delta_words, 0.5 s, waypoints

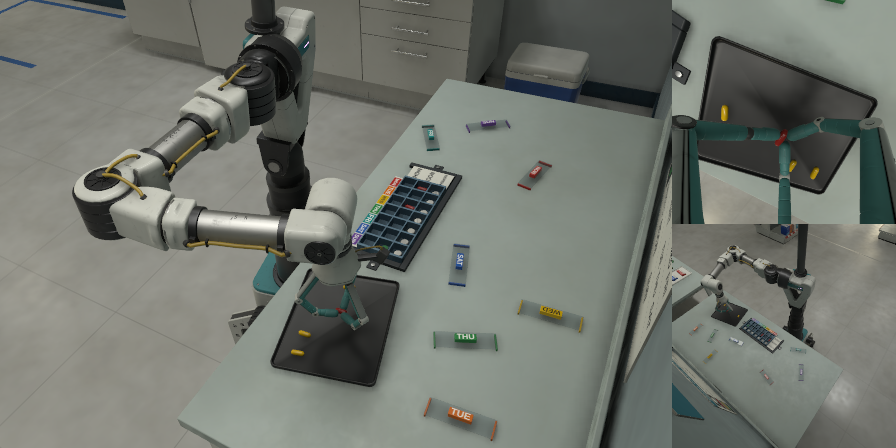R -49 876 676, 0 100 0, -42 0 -91, 10, tips 0 -12 167, 9 6 167, -9 6 167. Base. Camera 1744, -5 68 74, 100 7 0

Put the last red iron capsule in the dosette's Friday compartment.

R right 59 up 17 away 121 ccw 1 close 3t500503499i499499499m501499499 B500501500
